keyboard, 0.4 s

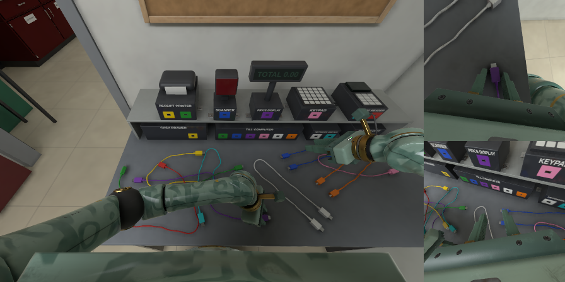R 332 431 307, -36 73 58, 85 -1 53, 35. L 175 605 131, 48 87 -15, -31 1 -95, 33. Base. Head 0 53. Camera 627, 0 80 60, 100 0 0

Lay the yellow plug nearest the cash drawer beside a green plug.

L> a14 r26 w4
